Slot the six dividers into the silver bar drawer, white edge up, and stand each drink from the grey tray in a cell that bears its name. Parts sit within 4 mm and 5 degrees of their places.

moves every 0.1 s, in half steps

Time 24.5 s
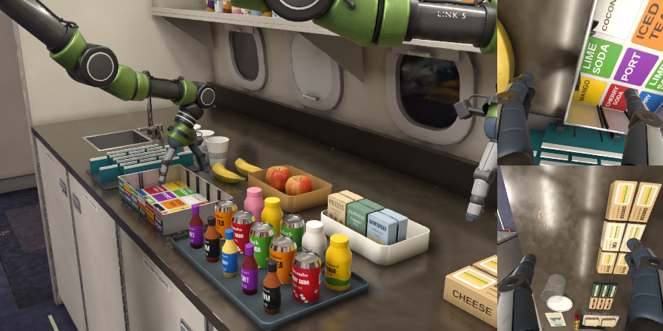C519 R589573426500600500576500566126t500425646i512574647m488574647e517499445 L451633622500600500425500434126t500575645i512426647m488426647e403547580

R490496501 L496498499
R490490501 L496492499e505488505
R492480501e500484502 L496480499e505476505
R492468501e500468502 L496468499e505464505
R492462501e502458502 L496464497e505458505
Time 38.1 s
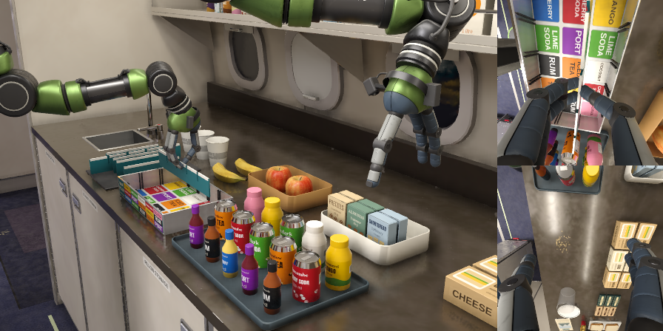C519 R559568444500600500576500565126t500425646i512574647m488574647e487494464 L454615593489599493584513552000t500506644i512493646m488493646e361560565

L498506502
L498506502
L496508499
L496510499
L496512499
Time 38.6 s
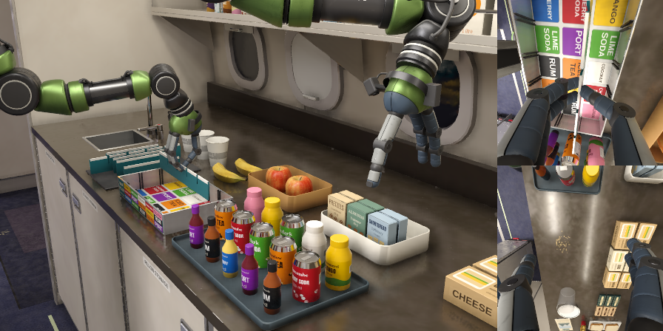C519 R559568444500600500576500565126t500425646i512574647m488574647e487494464 L454617593487599492584515551000t500506644i512493646m488493646e362560566

L498514500
L498516500
hold
hold
L496500501
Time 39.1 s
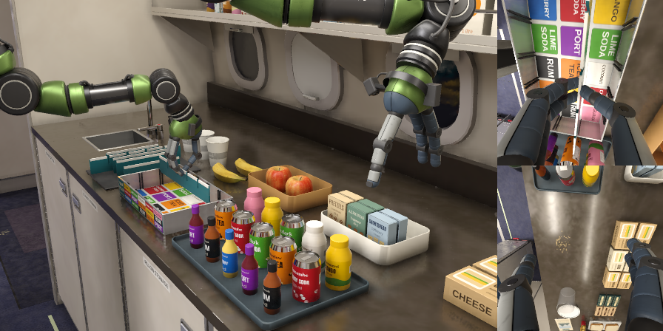C519 R559568444500600500576500565126t500425646i512574647m488574647e487494464 L454619593487599492584515552000t500506644i512493646m488493646e362560566

hold
Lt500477487i500524486
hold
L498504500
L498512500
L498524500500500502500
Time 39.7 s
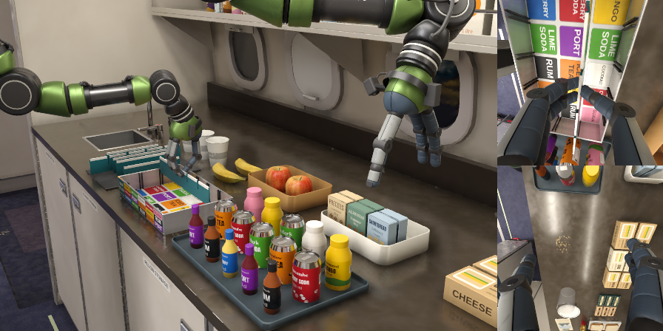C519 R559568444500600500576500565126t500425646i512574647m488574647e487494464 L454621593488599492584515552000t500507644i512493646m488493646e362560566

L496536499
L496540499
L496542499
L496534499
L496526499
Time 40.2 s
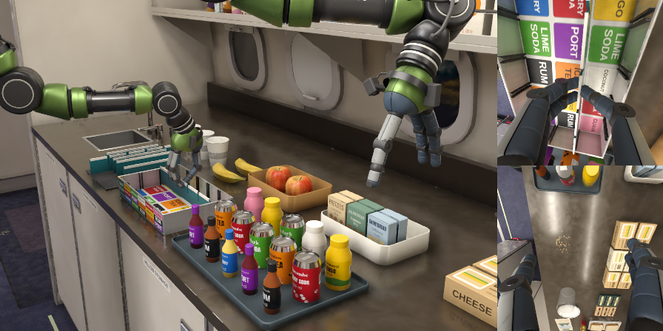C519 R559568444500600500576500565126t500425646i512574647m488574647e487494464 L454629593486599492584516552000t500507644i512493646m488493646e363559566

L498516500
hold
hold
hold
hold
L496500499t500488494i500513494m500513494
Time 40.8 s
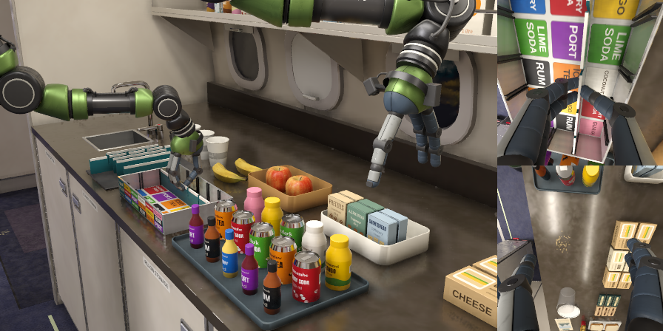C519 R559568444500600500576500565126t500425646i512574647m488574647e487494464 L454630593486599492584516552000t500507644i512493646m488493646e364559566

Lt500501500i500501500m500501500
L496502499t500501500i500499500m500499500
L496500499t500502500i500497500m500497500
L496488501t500502500
L495470503m500498500
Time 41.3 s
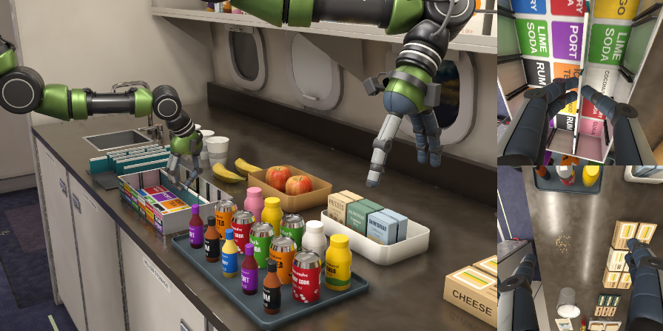C519 R559568444500600500576500565126t500425646i512574647m488574647e487494464 L454630593487599492584516552003t500510644i512490646m488490646e364559566

L491444509500494498500i500499500
L483428520500488498500t500501500i500498500m500498500
L468430540500474498500t500502501
L455442561502464498500t500502501
L446462573503454496500t500502501i500499500m500499500
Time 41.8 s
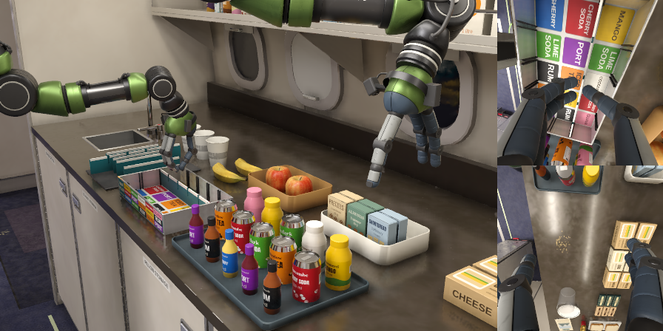C519 R559568444500600500576500565126t500425646i512574647m488574647e487494464 L450618599489599491576514563007t500512645i512488646m488488646e360560567

L441476581505450497500
L440488583505448497500
L440494585504450499500t500501500
L438498584504450499500
L440496585504450499500
